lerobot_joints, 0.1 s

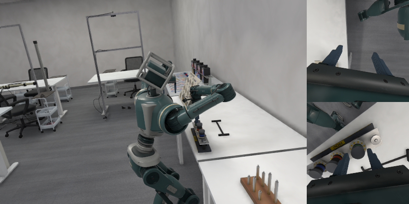R joints 119 26 -101 123 -67 79 -47, 310 -49 119, 0 0 -100, 64 77 0, 49. L joints 128 64 -80 127 -47 112 -47, 258 241 261, -1 0 -100, -86 51 1, 80. Torso joints 319. Base. Camera -459 -1242 747, 34 88 -32, 91 -39 -11
{"right_j1.pos": 118.5, "right_j2.pos": 25.6, "right_j3.pos": -100.6, "right_j4.pos": 122.9, "right_j5.pos": -67.0, "right_j6.pos": 78.6, "right_j7.pos": -47.5, "right_grip.pos": 44, "left_j1.pos": 128.0, "left_j2.pos": 63.8, "left_j3.pos": -79.9, "left_j4.pos": 127.0, "left_j5.pos": -46.7, "left_j6.pos": 112.4, "left_j7.pos": -47.1, "left_grip.pos": 73, "t1.pos": 319.4, "forward.pos": 0.0, "left.pos": 0.0, "turn_left.pos": 0.0}

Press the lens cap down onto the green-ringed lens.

{"right_j1.pos": 118.7, "right_j2.pos": 25.6, "right_j3.pos": -100.4, "right_j4.pos": 122.8, "right_j5.pos": -66.7, "right_j6.pos": 78.9, "right_j7.pos": -47.6, "right_grip.pos": 44, "left_j1.pos": 128.0, "left_j2.pos": 63.8, "left_j3.pos": -79.9, "left_j4.pos": 127.0, "left_j5.pos": -46.7, "left_j6.pos": 112.4, "left_j7.pos": -47.1, "left_grip.pos": 73, "t1.pos": 319.4, "forward.pos": 0.0, "left.pos": 0.0, "turn_left.pos": 0.0}
